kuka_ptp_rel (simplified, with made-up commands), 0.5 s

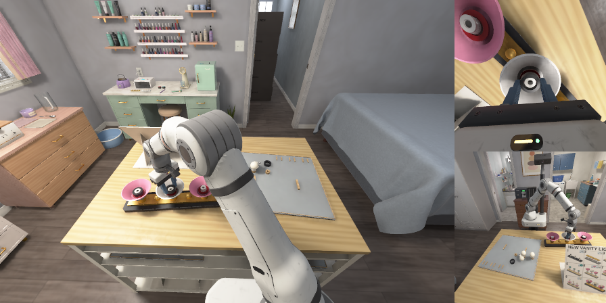R joints -45 37 89 0 54 168, 477 420 923, 0 0 -100, -84 54 0, 40. Torso joints 471. Base. Camera 9 152 1514, 78 3 -63, 3 -100 0

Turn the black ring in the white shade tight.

PTP_REL {A1 0.02, A2 0.00, A3 -0.01, A4 0.00, A5 0.00, A6 -12.02}
GRIP(55.2)
